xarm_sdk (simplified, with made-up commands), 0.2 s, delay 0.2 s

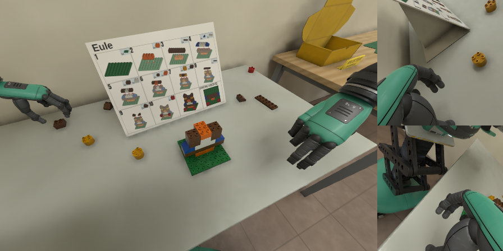R 418 -227 91, 1 0 -100, -64 77 -1, 55, tips 15 12 124, 24 81 125, 6 82 125, -10 40 66, -21 39 60. L 496 529 73, 1 -1 -100, -56 83 -1, 57, tips 14 -10 124, 24 -83 125, 6 -83 125, -10 -40 66, -21 -40 59. Base. Head 8 30. Camera 221 12 382, 66 12 -74, 13 -99 -4
right.set_servo_cartesian([418.1, -226.6, 90.6, -179.6, 0.5, -140.2])
right.set_gripper_position(486)
right.move_thumb(14.7, 11.6, 123.7)
right.move_index(23.9, 81.3, 124.9)
right.move_middle(6.0, 81.6, 125.0)
right.move_ring(-9.9, 39.9, 66.2)
right.move_little(-21.5, 39.2, 59.7)
left.set_servo_cartesian([495.8, 529.3, 73.2, -179.2, -0.2, -145.7])
left.set_gripper_position(509)
left.move_thumb(14.5, -10.3, 124.4)
left.move_index(23.6, -82.6, 125.4)
left.move_middle(6.2, -82.7, 125.4)
left.move_ring(-9.6, -40.0, 66.0)
left.move_little(-20.9, -39.6, 59.2)
base.move(0.0, 0.0, 0.0)
head.move(7.9, 30.2)

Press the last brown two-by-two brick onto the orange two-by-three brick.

right.set_servo_cartesian([418.1, -226.8, 90.5, -179.7, 0.5, -140.2])
right.set_gripper_position(488)
right.move_thumb(14.8, 11.1, 123.4)
right.move_index(23.9, 81.2, 124.9)
right.move_middle(6.0, 81.7, 124.9)
right.move_ring(-9.9, 39.8, 66.2)
right.move_little(-21.3, 39.2, 59.8)
left.set_servo_cartesian([515.0, 577.2, 56.0, -179.6, 0.1, -145.9])
left.move_thumb(14.6, -9.8, 124.4)
left.move_index(23.9, -82.1, 125.5)
left.move_middle(6.2, -83.4, 125.3)
left.move_ring(-9.7, -40.2, 65.3)
left.move_little(-20.7, -39.6, 59.3)
base.move(0.0, -0.1, 0.0)
head.move(7.8, 30.2)
